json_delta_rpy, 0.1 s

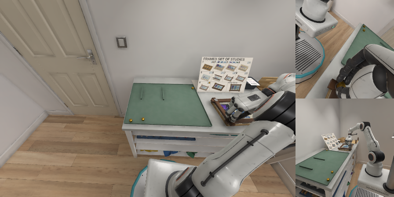R 449 -325 76, -2 0 -100, -18 98 1, 11, tips 21 48 177, 34 78 178, 9 83 178, -14 61 79, -31 60 72. Base. Camera 22 166 609, 70 10 -71, 15 -99 0

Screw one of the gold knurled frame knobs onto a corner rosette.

{"arm": {"position": {"x": -0.3, "y": 0.1, "z": 0.3}, "grip": 0.00, "thumb": {"thumb_x": -0.7, "thumb_y": -1.7, "thumb_z": 0.4}}}
